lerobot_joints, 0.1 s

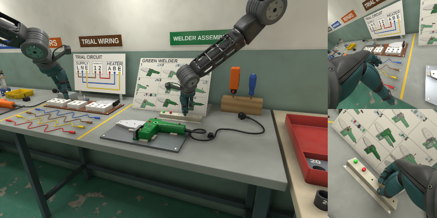R joints 22 41 -99 95 -21 -67 120, 283 -189 41, 2 -1 -100, 97 -25 2, 16, tips 15 32 124, 24 62 126, 7 62 126, -10 40 67. L joints -55 62 -15 130 -28 -44 100, 223 300 195, 5 -14 -99, -97 -25 -1, 96, tips 15 12 123, 21 -106 124, 4 -106 125, -13 -107 122. Torso joints 638. Base. Camera -571 6 399, 93 -10 -36, -13 -99 -4
{"right_j1.pos": 22.3, "right_j2.pos": 41.2, "right_j3.pos": -98.6, "right_j4.pos": 95.4, "right_j5.pos": -21.0, "right_j6.pos": -67.3, "right_j7.pos": 120.0, "right_grip.pos": 16, "right_thumb_x.pos": 14.9, "right_thumb_y.pos": 31.6, "right_thumb_z.pos": 124.3, "right_index_x.pos": 24.1, "right_index_y.pos": 61.9, "right_index_z.pos": 125.6, "right_middle_x.pos": 6.5, "right_middle_y.pos": 62.4, "right_middle_z.pos": 125.6, "right_ring_x.pos": -10.0, "right_ring_y.pos": 40.1, "right_ring_z.pos": 66.5, "left_j1.pos": -55.3, "left_j2.pos": 62.3, "left_j3.pos": -15.1, "left_j4.pos": 130.2, "left_j5.pos": -28.5, "left_j6.pos": -43.9, "left_j7.pos": 100.2, "left_grip.pos": 100, "left_thumb_x.pos": 15.0, "left_thumb_y.pos": 12.0, "left_thumb_z.pos": 123.1, "left_index_x.pos": 21.1, "left_index_y.pos": -105.6, "left_index_z.pos": 124.2, "left_middle_x.pos": 4.0, "left_middle_y.pos": -106.2, "left_middle_z.pos": 125.3, "left_ring_x.pos": -12.6, "left_ring_y.pos": -106.9, "left_ring_z.pos": 121.5, "t1.pos": 637.7, "forward.pos": 0.0, "left.pos": 0.0, "turn_left.pos": 0.0}

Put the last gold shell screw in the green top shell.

{"right_j1.pos": 22.3, "right_j2.pos": 41.2, "right_j3.pos": -98.6, "right_j4.pos": 95.4, "right_j5.pos": -21.0, "right_j6.pos": -67.3, "right_j7.pos": 120.0, "right_grip.pos": 8, "right_thumb_x.pos": 14.9, "right_thumb_y.pos": 36.6, "right_thumb_z.pos": 124.3, "right_index_x.pos": 24.0, "right_index_y.pos": 55.9, "right_index_z.pos": 125.6, "right_middle_x.pos": 6.6, "right_middle_y.pos": 56.4, "right_middle_z.pos": 125.6, "right_ring_x.pos": -9.8, "right_ring_y.pos": 40.2, "right_ring_z.pos": 66.1, "left_j1.pos": -55.3, "left_j2.pos": 62.3, "left_j3.pos": -15.1, "left_j4.pos": 130.2, "left_j5.pos": -28.5, "left_j6.pos": -43.9, "left_j7.pos": 100.2, "left_grip.pos": 100, "left_thumb_x.pos": 15.0, "left_thumb_y.pos": 11.9, "left_thumb_z.pos": 123.1, "left_index_x.pos": 21.1, "left_index_y.pos": -105.6, "left_index_z.pos": 124.2, "left_middle_x.pos": 4.0, "left_middle_y.pos": -106.2, "left_middle_z.pos": 125.3, "left_ring_x.pos": -12.6, "left_ring_y.pos": -106.9, "left_ring_z.pos": 121.5, "t1.pos": 637.7, "forward.pos": 0.0, "left.pos": 0.1, "turn_left.pos": 0.0}
